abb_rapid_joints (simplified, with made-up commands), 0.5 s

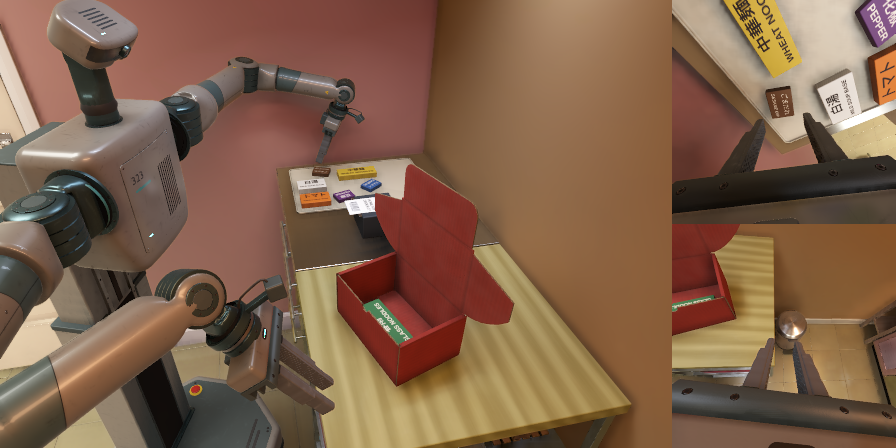R joints 90 78 -84 136 -114 69 -129, 551 -348 1152, 60 13 -79, 21 -98 0, 30. L joints 86 92 -97 85 -92 99 -9, 326 745 1011, -34 1 -94, -3 -100 0, 63. Torso joints 810. Base. Camera 651 -756 1745, -15 81 -56, 99 17 -2
T_ROB_R: MoveAbsJ [90.2,78.0,-83.9,136.5,-114.1,68.8,-128.9], v10, fine, tool0;
T_ROB_R: g_MoveTo 30.4;
T_ROB_L: MoveAbsJ [85.8,91.9,-96.9,85.0,-91.7,98.5,-8.5], v10, fine, tool0;
T_ROB_L: g_MoveTo 62.9;
Set_torso [810.4];
Set_base [0.0,0.0,0.0];

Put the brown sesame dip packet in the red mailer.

T_ROB_L: MoveAbsJ [85.6,92.5,-96.8,84.4,-91.9,98.5,-9.0], v20, fine, tool0;
Set_base [0.1,-0.2,0.0];
